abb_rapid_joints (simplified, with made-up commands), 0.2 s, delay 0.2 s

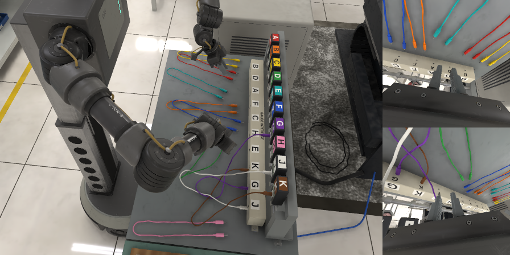R joints 77 43 -108 106 -35 -21 93, 541 -189 148, 34 37 -87, -75 67 -1, 22. L joints 81 32 -116 114 -56 -49 164, 512 215 137, 50 0 -87, 1 100 0, 22. Torso joints 929. Base. Camera 473 -879 1178, -6 59 -81, 99 11 1
T_ROB_R: MoveAbsJ [77.3,42.5,-108.0,105.6,-35.2,-20.7,92.8], v10, fine, tool0;
T_ROB_R: g_MoveTo 22.0;
T_ROB_L: MoveAbsJ [80.7,32.0,-116.4,114.3,-55.7,-48.9,164.5], v10, fine, tool0;
T_ROB_L: g_MoveTo 21.5;
Set_torso [928.7];
Set_base [0.0,0.0,0.0];

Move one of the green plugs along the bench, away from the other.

T_ROB_R: MoveAbsJ [76.1,38.5,-108.9,101.8,-33.9,-12.3,78.9], v150, fine, tool0;
